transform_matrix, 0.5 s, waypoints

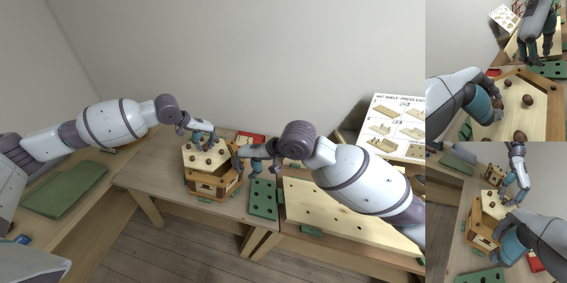R 513 -43 207, -2 -3 -100, 56 83 -3, 30, tips 22 33 153, 34 83 154, 9 84 154. L 611 150 225, 3 -4 -100, -67 74 -5, 22, tips 22 -33 153, 34 -76 154, 9 -74 155. Base. Head 12 41. Camera 143 17 681, 73 15 -66, 21 -98 0
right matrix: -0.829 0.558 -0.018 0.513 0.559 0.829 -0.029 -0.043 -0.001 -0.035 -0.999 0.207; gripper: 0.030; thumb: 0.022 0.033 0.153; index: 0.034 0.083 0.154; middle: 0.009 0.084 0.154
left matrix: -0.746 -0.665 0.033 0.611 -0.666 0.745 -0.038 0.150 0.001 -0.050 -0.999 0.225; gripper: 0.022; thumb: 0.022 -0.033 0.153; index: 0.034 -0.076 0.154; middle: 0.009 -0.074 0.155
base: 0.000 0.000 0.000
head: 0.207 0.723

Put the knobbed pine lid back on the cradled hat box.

right matrix: -0.830 0.558 -0.018 0.512 0.558 0.829 -0.028 -0.043 0.000 -0.033 -0.999 0.207; gripper: 0.031; index: 0.033 0.083 0.154
left matrix: -0.746 -0.665 0.040 0.614 -0.666 0.745 -0.036 0.113 -0.006 -0.054 -0.999 0.202; gripper: 0.007; thumb: 0.023 -0.057 0.146; index: 0.032 -0.064 0.150; middle: 0.008 -0.064 0.150
